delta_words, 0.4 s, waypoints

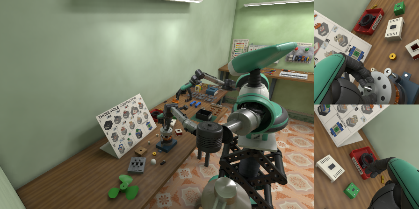R 198 570 1241, 0 100 1, -99 0 12, 88, tips 15 -5 125, 24 98 125, 7 98 126, -10 40 66, -21 39 59. L 36 630 929, -1 100 -1, 35 -1 -94, 17, tips 16 -30 124, 24 -61 125, 6 -62 126, -10 -43 56, -22 -42 51. Base. Camera 1578, -2 44 90, 100 4 0

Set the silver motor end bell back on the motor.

R right 0 open 1t500499500m500500500r500500500l500500499 L down 3 tipaway 0 close 15t501479493i498510496m500511495r500501500l500500500 B500500500
